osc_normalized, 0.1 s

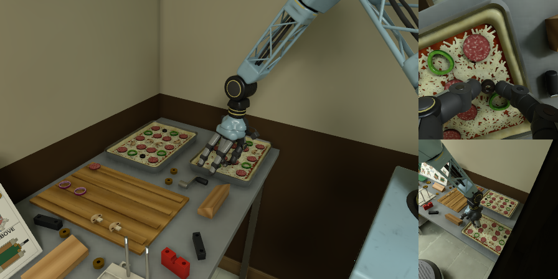R 663 -253 943, 1 3 -100, 20 98 3, 17, tips 0 -22 176, 30 113 166, 0 19 178, -30 112 166. Camera 175 573 1515, 51 -72 -46, -79 -61 8

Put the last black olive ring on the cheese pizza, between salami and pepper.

[0.001, 0.001, -0.018, 0.000, 0.000, 0.000, 0.81, 0.000, -0.006, 0.000, 0.000, 0.000, 0.000, 0.000, 0.013, 0.006, 0.000, 0.000, 0.000]
